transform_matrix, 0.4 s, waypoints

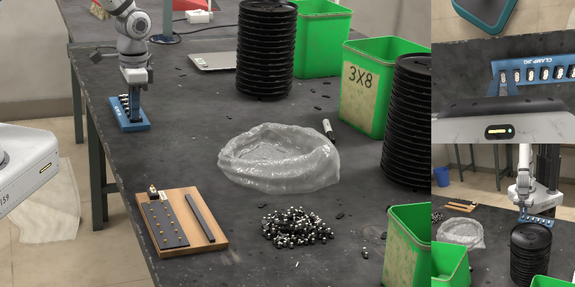R 300 316 800, 0 -1 -100, -58 81 0, 14. Camera 919 -1003 1385, -27 87 -42, 95 31 3
matrix: -0.813 -0.582 -0.004 0.300 -0.582 0.813 -0.006 0.316 0.006 -0.003 -1.000 0.800; gripper: 0.014

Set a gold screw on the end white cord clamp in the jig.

matrix: -0.860 -0.511 -0.004 0.306 -0.511 0.860 -0.006 0.307 0.007 -0.003 -1.000 0.822; gripper: 0.011
